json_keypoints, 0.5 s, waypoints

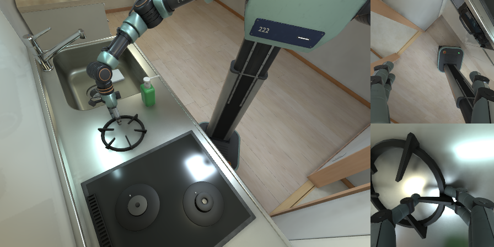R 367 -587 873, 18 18 -97, -69 -68 -25, 40, tips 0 -29 145, 12 28 146, -12 28 146. L 314 325 1287, 0 0 -100, 0 -100 0, 126, tips 0 75 145, 12 -74 147, -12 -74 147. Camera 800 -234 1574, -58 -4 -81, -22 97 10
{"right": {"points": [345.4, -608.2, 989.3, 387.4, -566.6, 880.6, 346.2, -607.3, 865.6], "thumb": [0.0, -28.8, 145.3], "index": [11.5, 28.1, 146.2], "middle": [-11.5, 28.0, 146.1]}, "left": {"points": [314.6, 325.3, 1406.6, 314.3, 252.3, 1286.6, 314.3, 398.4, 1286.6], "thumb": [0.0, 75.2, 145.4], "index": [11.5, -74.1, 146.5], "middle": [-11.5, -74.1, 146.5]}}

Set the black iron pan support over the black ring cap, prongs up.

{"right": {"points": [349.3, -598.5, 1016.7, 386.8, -563.1, 906.1, 355.8, -593.3, 894.9], "thumb": [0.0, 1.3, 133.4], "index": [11.5, 5.1, 139.2], "middle": [-11.5, 4.0, 139.1]}, "left": {"points": [314.5, 324.5, 1406.9, 314.3, 251.4, 1286.9, 314.2, 397.5, 1286.9]}}
